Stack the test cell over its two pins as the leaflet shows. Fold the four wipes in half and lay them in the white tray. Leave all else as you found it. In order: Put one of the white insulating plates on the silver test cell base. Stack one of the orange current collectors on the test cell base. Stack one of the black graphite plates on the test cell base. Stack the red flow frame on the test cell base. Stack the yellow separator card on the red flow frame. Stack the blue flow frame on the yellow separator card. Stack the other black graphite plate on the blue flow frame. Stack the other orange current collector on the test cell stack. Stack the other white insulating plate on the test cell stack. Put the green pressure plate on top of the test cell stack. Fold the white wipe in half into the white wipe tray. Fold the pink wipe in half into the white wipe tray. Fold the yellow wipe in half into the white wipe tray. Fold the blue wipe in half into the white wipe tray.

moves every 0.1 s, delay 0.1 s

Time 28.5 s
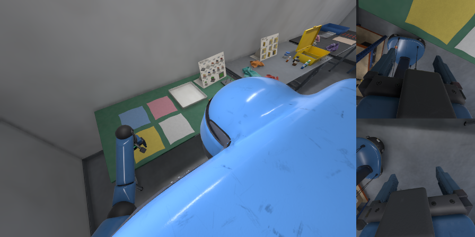C553 R617698375500600500569500573094e564641316 L440680319500600500569500573094e451644244 E454553

hold
B500499500
B500497500
R500500500 B501494499
B501491498
B502487498
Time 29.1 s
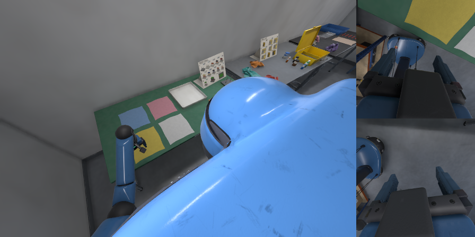C553 R617697376500600500569500573094e564641317 L440680320500600500569500573094e451644244 E454553

B502484498
B502481497
B502479497
B503476496
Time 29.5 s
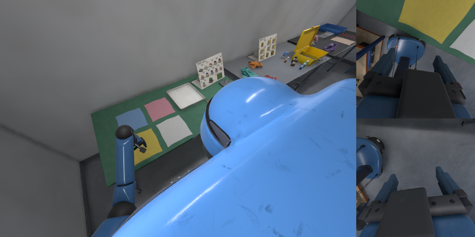C553 R617697375500600500569500573094e564641316 L440680319500600500569500573094e451644244 E454553

B504473496
B504470496
B504468495
B504466494
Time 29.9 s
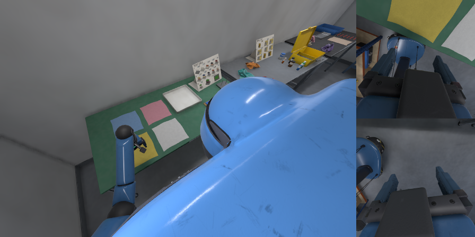C553 R617697376500600500569500573094e564641317 L440680320500600500569500573094e451644244 E454553

B504463494
B505460494
B505458494
B505456494
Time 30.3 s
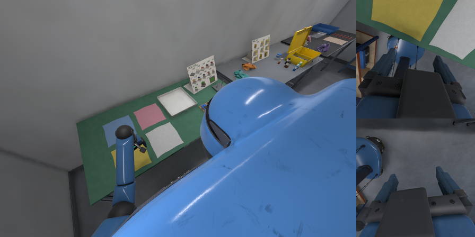C553 R617697376500600500569500573094e564641317 L440680320500600500569500573094e451644244 E454553

B505454493
B506452493
B506451493
B506450492
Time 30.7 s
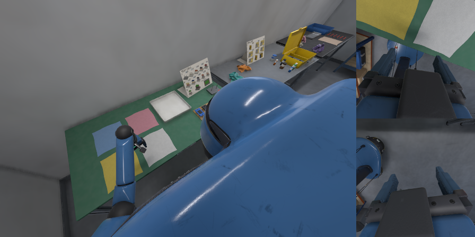C553 R617697375500600500569500573094e564641316 L440680319500600500569500573094e451644244 E454553

B506448492
B506446492
B506445492
B507445492
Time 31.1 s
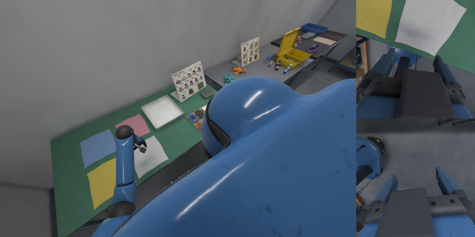C553 R617697376500600500569500573094e564641316 L440680319500600500569500573094e451644244 E454553

B507445492
B507444491
B506442491
B506443492
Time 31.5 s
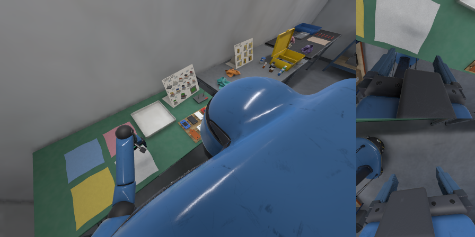C553 R617698375500600500569500573094e564641316 L440680319500600500569500573094e451644244 E454553

B507443492
B507443491
B507443491
B507443491
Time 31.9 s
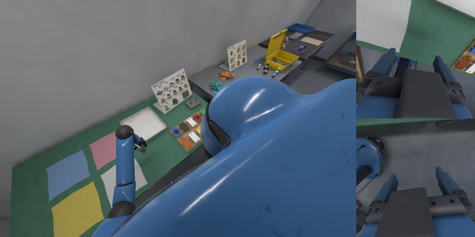C553 R617698375500600500569500573094e563641316 L440680319500600500569500573094e451644244 E454553

B507444492
B506446492
B506446492
B506447492
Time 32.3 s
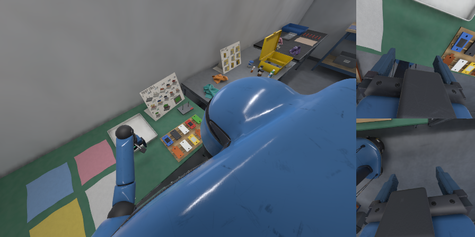C553 R617698375500600500569500573094e564641316 L440680319500600500569500573094e451644243 E454553

B506448492
B506450492
B506451493
B506454493
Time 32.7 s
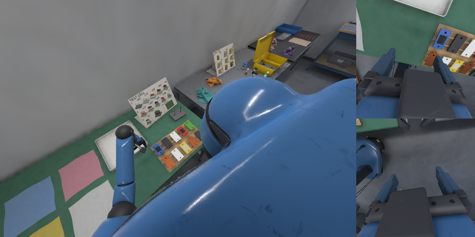C553 R617698375500600500569500573094e563641316 L440680319500600500569500573094e451644244 E454553

B505455493
B505457493
B505459494
B505462494
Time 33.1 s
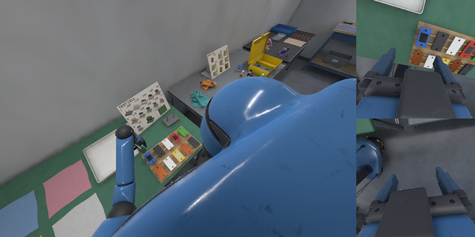C553 R617698375500600500569500573094e564641316 L440680319500600500569500573094e451644244 E454553

B504464495
B504466495
B504468495
B503471496
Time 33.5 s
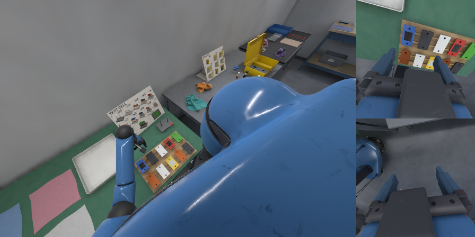C553 R617698375500600500569500573094e564641316 L440680319500600500569500573094e451644243 E454553

B503474496
B503477496
B503480497
B502483498
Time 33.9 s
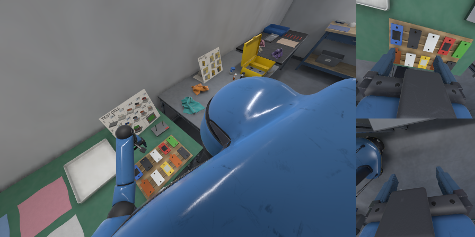C553 R617698375500600500569500573094e563641316 L440680319500600500569500573094e451644243 E454553

B501486498
B501489498
B501492499
B501495499
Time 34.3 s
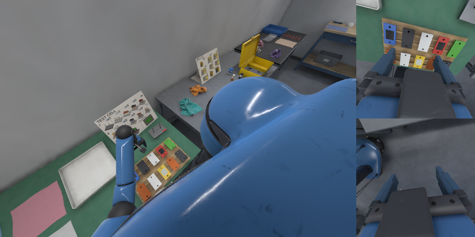C553 R617698375500600500569500573094e564641316 L440680319500600500569500573094e451644243 E454553

hold
hold
hold
hold
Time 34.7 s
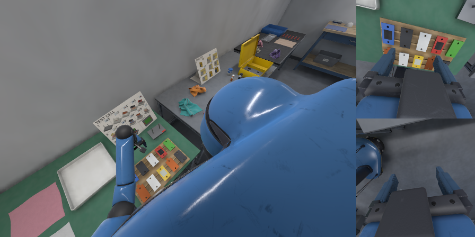C553 R617698375500600500569500573094e564641316 L440680319500600500569500573094e451644243 E454553

hold
hold
E502500
E519501
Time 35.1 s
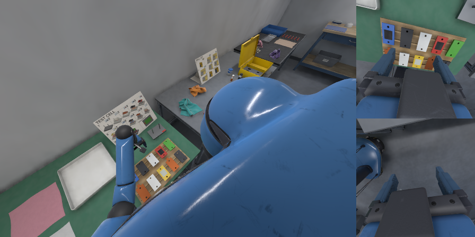C553 R617698375500600500569500573094e564641316 L440680319500600500569500573094e451644244 E454553

E548502
E579503
E595504
E591504
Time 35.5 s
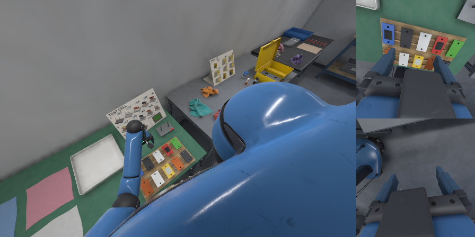C553 R639697355500600500580500561094e577641305 L455680329500600500580500561094e454644252 E464554

E564503
hold
hold
hold
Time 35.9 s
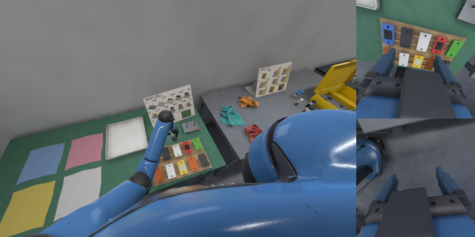C554 R671697306500600500595500532094e596640279 L488680339500600500595500532094e462644267 E482554

hold
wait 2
L500500501
L500500503501500500500
L502499509503500501500
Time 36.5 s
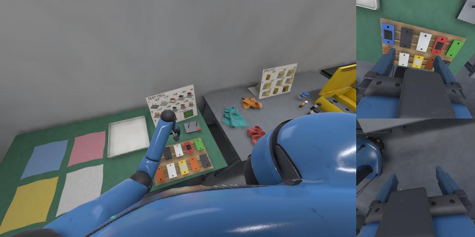C554 R672697304500600500595500531094e596640277 L489680340500600500595500531094e463644268 E483554

L504499517505501502500
L506499529509501502500
L508500538511501503500
L510499544513501504500
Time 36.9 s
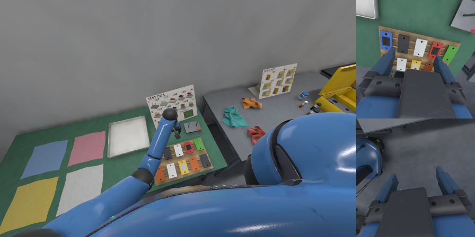C554 R672697304500600500595500531094e596640277 L491680348498600508595500530094e465642271 E483554

L511499546514502504500
L510499547515502503500
L510498547515501503500
L510497547515501504500
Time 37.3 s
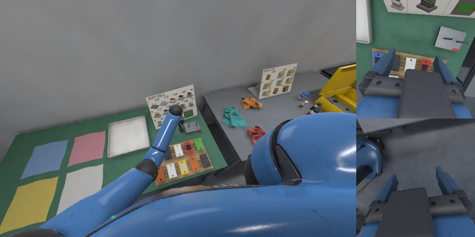C554 R672697304500600500595500531094e596640277 L495680367492596527596500528094e469636278 E483554

L511497547515502504500
L511498545514502503500
L509498541513501503500
L507497532511501502500
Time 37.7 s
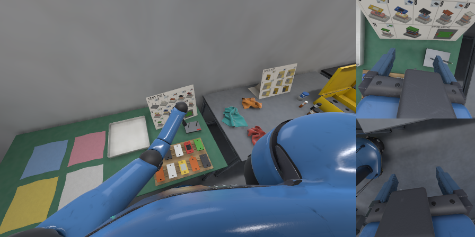C554 R672697304500600500595500531094e596640277 L499679388487588546597500526094e474627287 E483554

L505498522508501502500
L503499512
L501498505502500500500
L500499501
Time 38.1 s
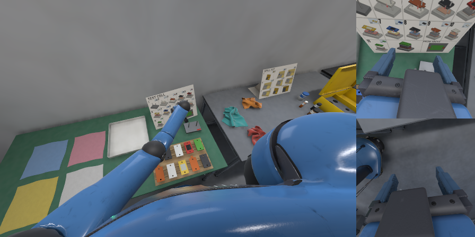C554 R672697304500600500595500531094e596640277 L501679398485581556597501525094e477619293 E483554

hold
hold
R499500500
R497499501 L498500498
R489498503 L493500492499500499500
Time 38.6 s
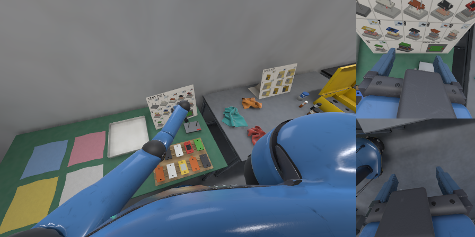C554 R672697304500600500595500531094e596640277 L501679399485581557597500525094e477619293 E483554

R479496506 L487500486497500499500
R467495509 L479501478496500499500
R459494511 L473501472495499499500
R454493513 L470502467493499498500
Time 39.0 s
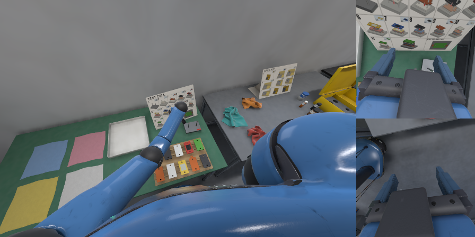C554 R663696306500600500595500531094e588644277 L496679393486583554597500525094e473627287 E483554

R453493513 L469501466493499498500
R454494513 L469502465493499499500
R454494513 L468502465493499499500
R453494514 L468502465492499498500
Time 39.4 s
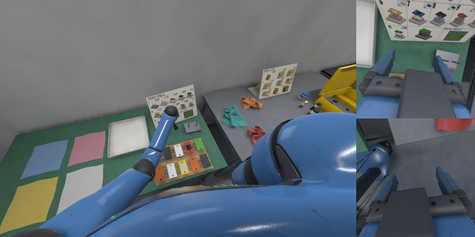C554 R643693312501600500595500531094e574650274 L483679378488588545597499526094e465639276 E483554

R453494514500501501500 L468502465492499498500
R453493514 L468501465493499499500
R453493514 L468501465493499499500
R453494514 L469502465492499498500
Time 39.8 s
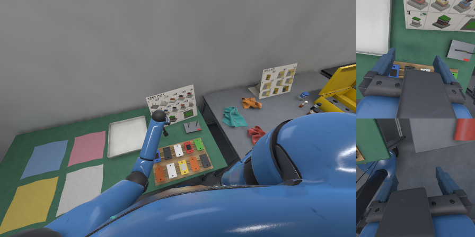C554 R622690317500600500595500530094e562653270 L469680362490593536596499527094e457645266 E483554

R453494514 L469502465492499498500
R454495514501500500500 L468501465493498499500
R464498510 L470501468493498499500
R483500505 L482501480
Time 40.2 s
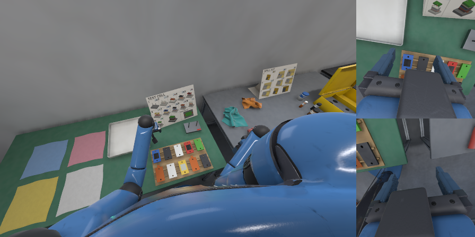C554 R601687323501600500595499530094e553654264 L456680347493596526596499529094e451650256 E483554

L495500493498500500500
hold
hold
L500500501
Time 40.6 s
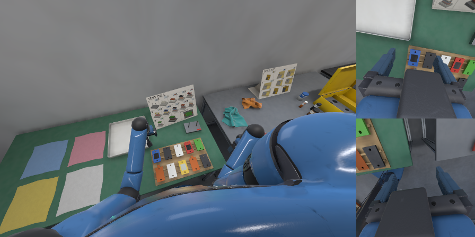C554 R597687324501600500595499530094e552654263 L452680341494597522596500529094e450651254 E483554

hold
R499499499 L498500500
R499499499 L498500500
hold
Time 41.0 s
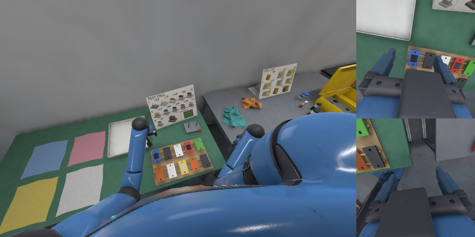C554 R597687324501600500595499530094e552654263 L451680342493597521596500529094e450650254 E483554

hold
hold
R500502500 L500502500
R500508500e500508500 L499508499e500509499
